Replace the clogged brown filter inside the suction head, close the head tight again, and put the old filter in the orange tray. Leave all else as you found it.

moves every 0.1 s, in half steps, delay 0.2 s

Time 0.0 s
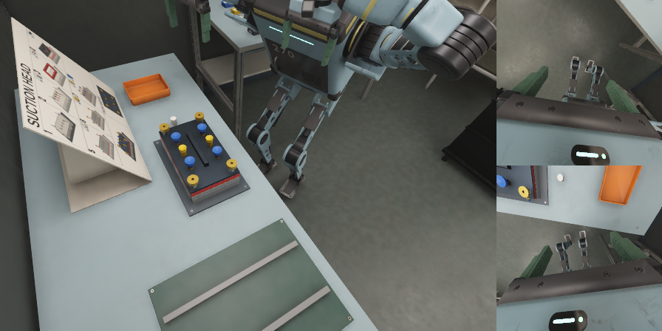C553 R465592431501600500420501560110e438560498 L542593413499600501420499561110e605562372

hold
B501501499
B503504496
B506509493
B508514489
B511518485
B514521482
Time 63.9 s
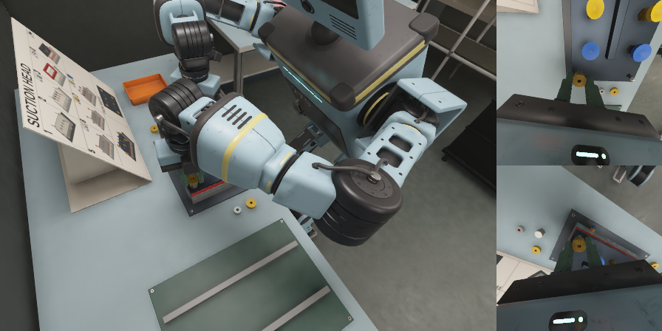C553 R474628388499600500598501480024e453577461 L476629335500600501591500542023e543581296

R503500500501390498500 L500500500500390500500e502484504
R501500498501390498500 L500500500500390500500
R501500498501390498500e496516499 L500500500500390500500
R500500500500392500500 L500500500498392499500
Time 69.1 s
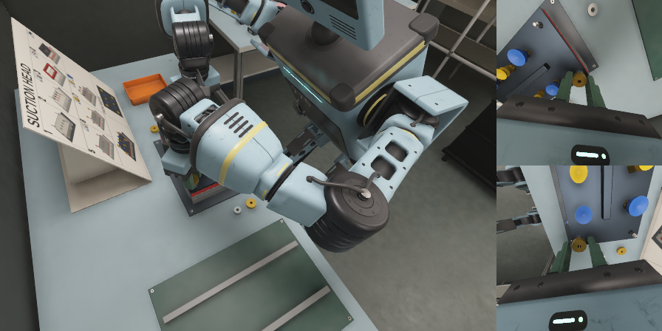C553 R474628388500600500418500442033e459564462 L477628335500600500469500405025e542588295

R500500500500394500500e492520497 L500500500499394502500e503490502
R500500500500392500500 L500500500500392500494
R501500498500390500500 L500500500500390500500
R501500498501390498500e491520499 L500500500500390500500e502488501
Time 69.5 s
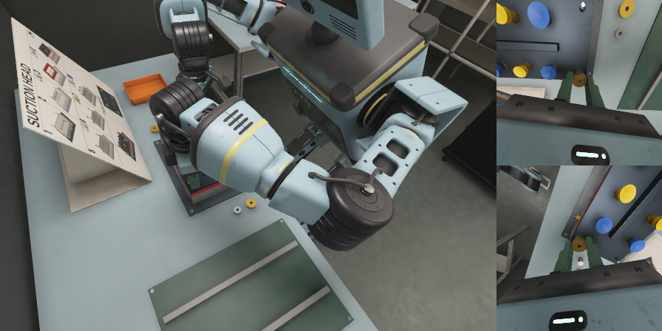C553 R474628388500600500481500402025e457568462 L476628335500600500543500410023e542586295

R501500498501390498493 L500500500500390500500
R501500498501390498500 L500500500499390502500
R501500498501390498500e493520500 L500500500497390500500e499486504
R503500500500392497500 L500500500500392500500
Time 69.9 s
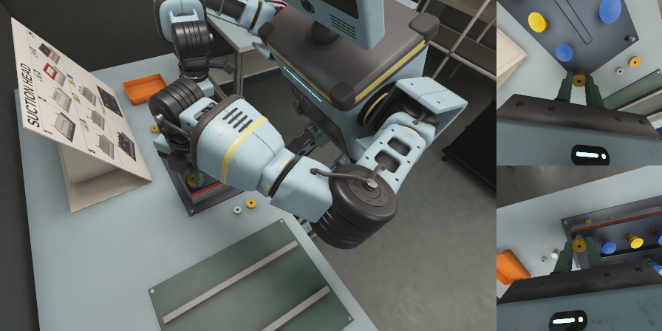C553 R474628388500600500560501420025e455573461 L476628335500600501596500472023e543584295

R501500498498392499500 L500500500500392500500e503484502
R501500498500390497500 L500500500500390500500
R501500498501390498500e495518497 L500500500500390500500
R501500498501390498500 L500500500500390500500
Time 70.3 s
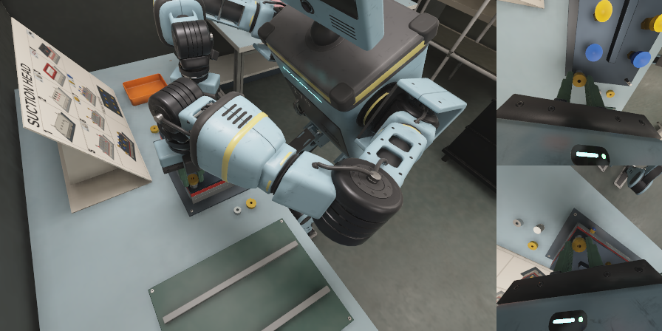C553 R474628388499600500600501490025e453577461 L476628335500600500586500552023e543581296

R501500498500390497500 L500500500499392502500e502482504
R501500498500390497500 L500500500498390499500
R501500498500392497500e498512496 L500500500498390499500
R501500498501390498500 L500500500499392502500e505482503
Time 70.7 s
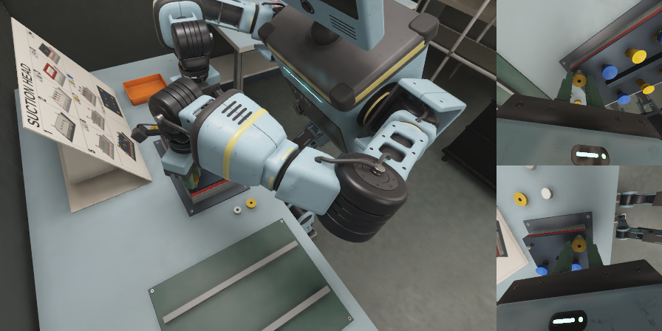C553 R474628388500600500574500568025e452582460 L476628335500600501519499598023e544578296

R501500498501390498500 L502500501499390502500
R501500498501390498500 L502500501498390499500e503480507
R501500498501390498500 L502500501498392499500
R501500498500390500500 L502500501500390500500
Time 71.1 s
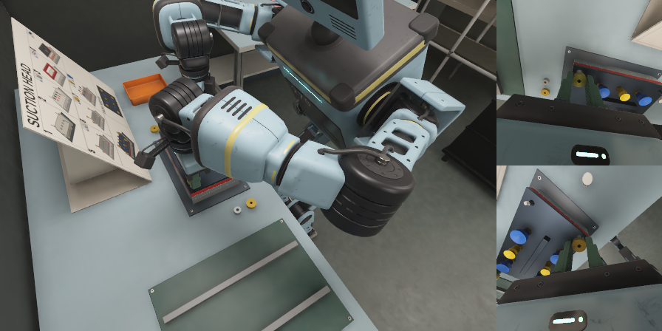C553 R474628388500600500500500600025e451585460 L476628335500600500440499580023e545575297

R501500498500390500500e498512496 L502500501500390500500e501480508
R501500498501390498500 L502500501498392499500
R502500497501392498500 L502500501500392500500
R502500497501394498500e499510494 L502500501500394500500e503478510
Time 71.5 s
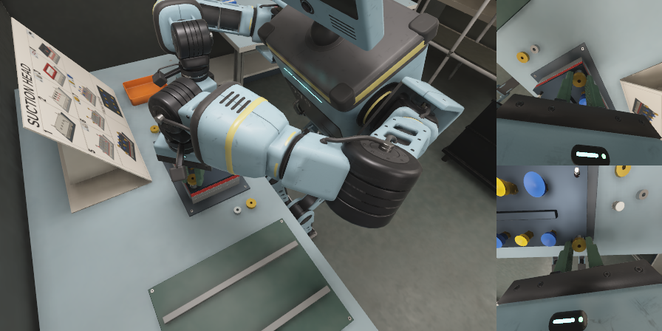C553 R474628388500600500426500567025e451588459 L476628335500600500401500510023e545571298

R502500497498418499500 L502500501500418500500
R502500497498448499510 L502500501500448500510
R502500497500490500507 L502500501498490499509
R501500498500532500500 L500500500500532500500
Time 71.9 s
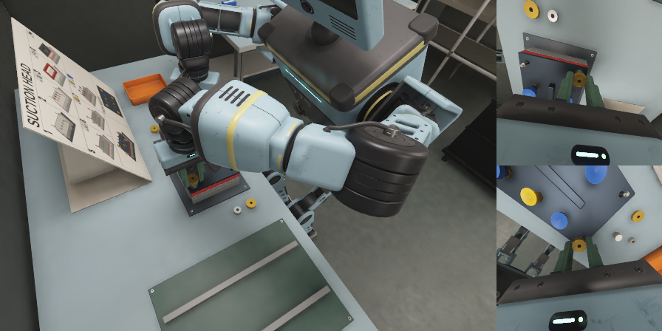C553 R474628388500600500400500505028e450591458 L476628335500600501417500445023e546567300

R500500500500570500500e505468511 L499500502500570500500e499510494
R499500502500598500500e505458513 L500500500500598500500
R499498502499608502500 L500500500500608500500
R500500500499610502500 L498500499501608498500
